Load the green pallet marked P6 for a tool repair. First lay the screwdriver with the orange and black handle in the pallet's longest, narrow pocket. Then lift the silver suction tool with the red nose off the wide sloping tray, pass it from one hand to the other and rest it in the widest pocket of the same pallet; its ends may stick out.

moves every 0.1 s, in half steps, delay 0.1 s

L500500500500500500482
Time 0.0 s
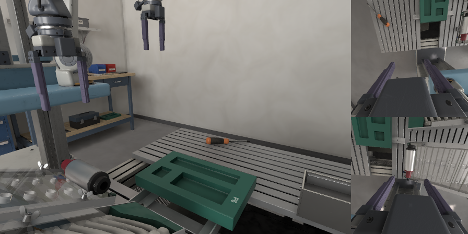C517 R439530365500600500442500418080e379424371 L482497454500600499442499418080e410420449

L508508502500498500500
L520522503500494500500
L540544505500488500500
L560566508500482500500
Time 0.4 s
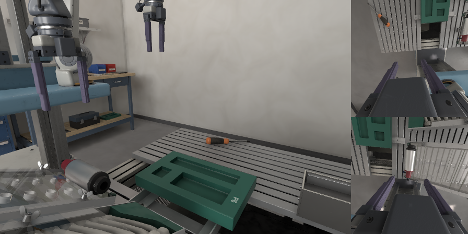C517 R439530365500600500442500418080e379424371 L484499454500600499444499417062e412420449

L576584510500478500500
L586594510500474500500
L590598511500474498500
L590600511500472498500
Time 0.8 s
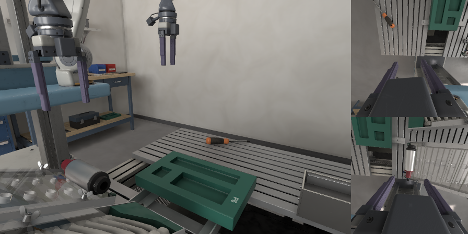C517 R439530365500600500442500418080e379424371 L497513456499600499455499411062e427422450

L592600511500474498500
L592600511500472498500
L592600511500472498500
L592600511500472498500
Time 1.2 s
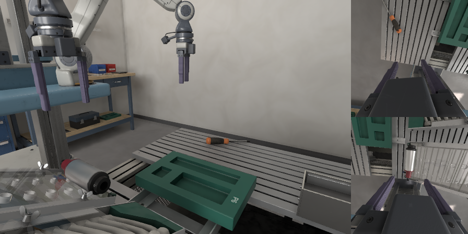C517 R439530365500600500442500418080e379424371 L512530458499600499470499405062e446429452

L592600511500474498500
L592602511500474498500
L589600513500474498500
L591600513500472498500
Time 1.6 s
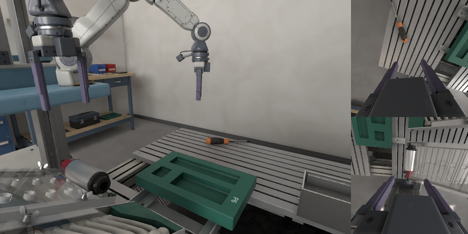C517 R439530365500600500442500418080e379424371 L528547460499600500486500401062e464442454

L587598513500474498500
L582598511500476498500
L568598508500480498500
L554598507500484498500
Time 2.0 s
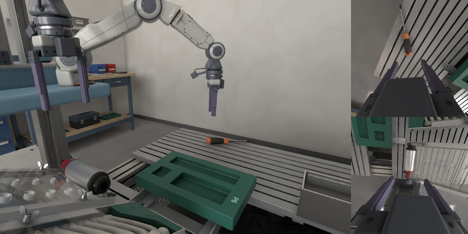C517 R439530365500600500442500418080e379424371 L542564462499600500501500400062e479460455

L536590504500490498500
L520574503500494498500
L508550502
hold
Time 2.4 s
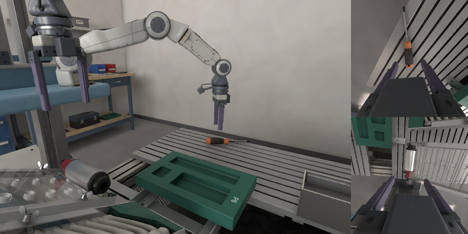C517 R439530365500600500442500418080e379424371 L548579463500600500507500400062e486476456

hold
L500500500
hold
hold
L500516500
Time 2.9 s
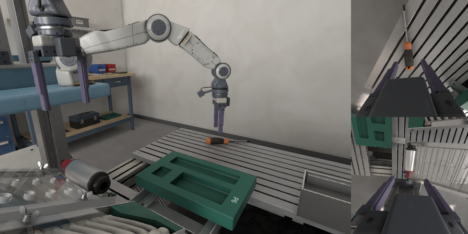C517 R439530365500600500442500418080e379424371 L548581463500600500507500400062e486478456

L500534500
L500556500
L502564500
L502562500
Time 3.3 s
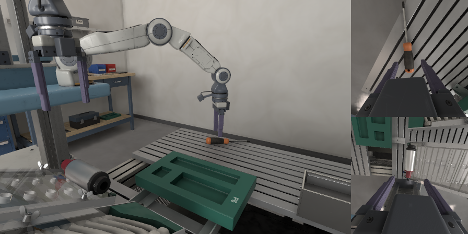C517 R439530365500600500442500418080e379424371 L548587463500600500507500400062e487481456

L500552500
L498534500
L500516500
hold
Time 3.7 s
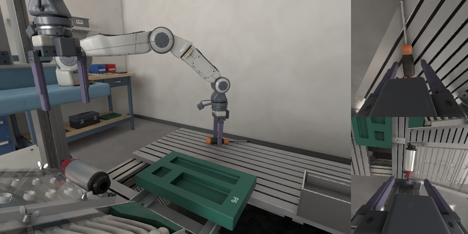C517 R439530365500600500442500418080e379424371 L548595463500600500507500400062e489489456

hold
hold
L500500500500500500460
L500500500500500500460
L500500500500500500460
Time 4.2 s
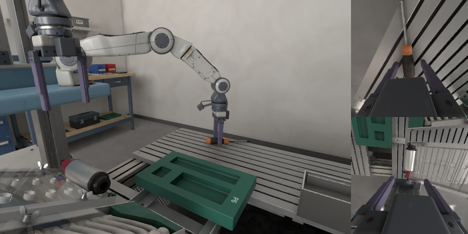C517 R439530365500600500442500418080e379424371 L548596463500600500507500400047e489489456

L500500500500500500490
L497490497500502500490
L494474490500504500490
L489446479500506500500
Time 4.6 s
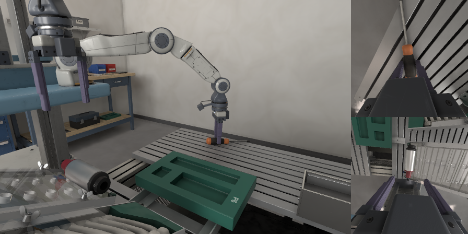C517 R439530365500600500442500418080e379424371 L548596463500600500507500400032e489489456

L484416465500508500500
L473398450500514500500
L464394434500518500500
L455408420500524502500
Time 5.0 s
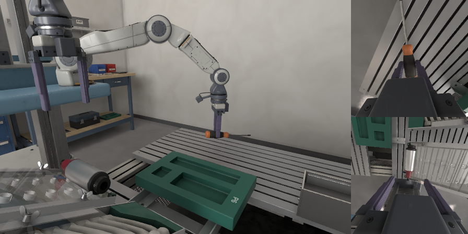C517 R439530365500600500442500418080e379424371 L546584458501600500502500400032e486477453

L447434401500528502500
L440460389500532502500
L436482380500534500500
L434494378500536500500
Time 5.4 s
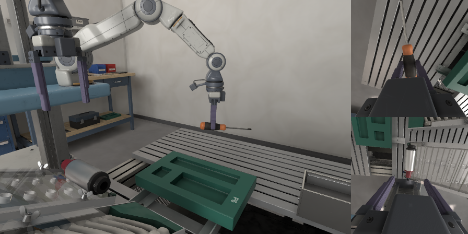C517 R439530365500600500442500418080e379424371 L538571442500600500487500401032e480462445

L434498378500536500500
L434498378500536502500
L434498378500534502500
L434500380500534502500
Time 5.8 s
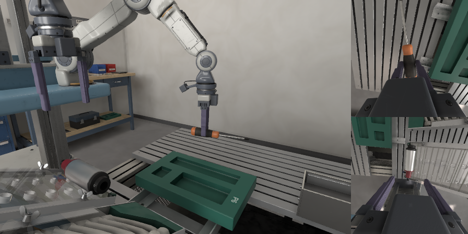C517 R439530365500600500442500418080e379424371 L527570422500600501466501406032e474456433

L437500384498532500500
L443504394498530500500
L450510408498524500500
L462520427500518500500
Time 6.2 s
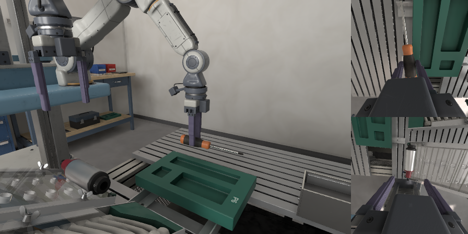C517 R439530365500600500442500418080e379424371 L516570402500600500449500414032e469454421

L471530448
L483530467
L492520484
hold
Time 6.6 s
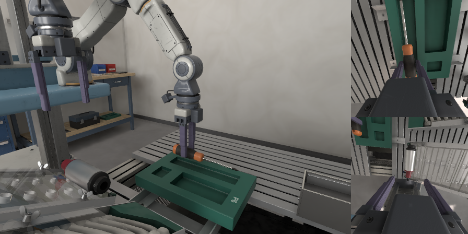C517 R439530365500600500442500418080e379424371 L510575391500600501442501418032e467456414

L500500498498500500500
hold
hold
L501510502
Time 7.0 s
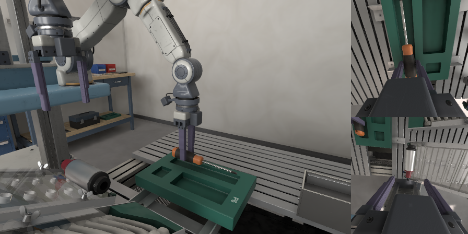C517 R439530365500600500442500418080e379424371 L510576390500600500442500418032e467457414

L501520502
L501526502
L502524500
L502520500
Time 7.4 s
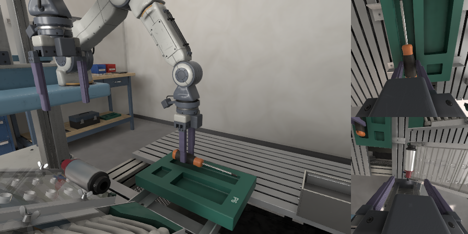C517 R439530365500600500442500418080e379424371 L510579391500600500442500418032e469459414

L500518500
hold
hold
L500502500
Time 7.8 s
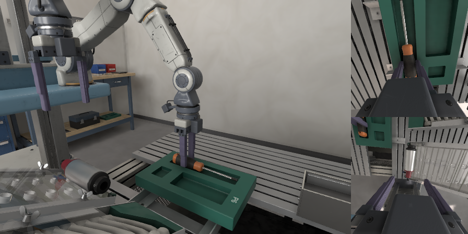C517 R439530365500600500442500418080e379424371 L510582391500600500442500418032e470461413

L500500500
hold
hold
L500500500500500500518
L500500500
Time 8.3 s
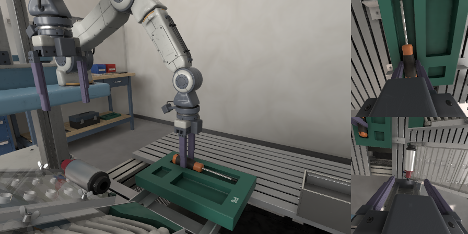C517 R439530365500600500442500418080e379424371 L510582391500600500442500418032e470461413

hold
hold
R504506501498500501495 L500490500
R510516502492500506500 L500476500
R521534505483500512500 L500452498498500501500
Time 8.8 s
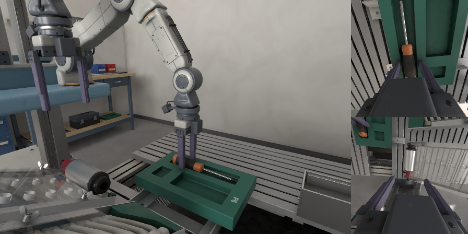C517 R439530365500600500442500418078e380424371 L510582391500600500442500418050e470461413

R534552506473500518500 L499428496491498504500
R544568506466502523500 L498416489480498508525
R550576508463502526500 L497422485471496512500
R548584505463502526500 L496434483464496514500
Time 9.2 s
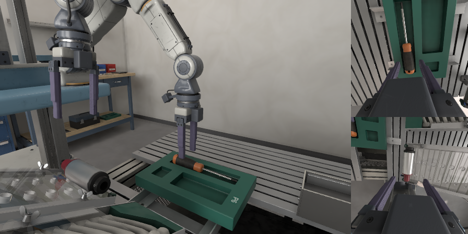C517 R444537366490599487443484420075e392429373 L510572390498600495443495418065e467454416

R543590500465500525500 L496442481461496516500
R528588494471500518500 L496446481459496515500
R511576488483500510500 L497446479459496515500
R497552487 L497446479459496515500
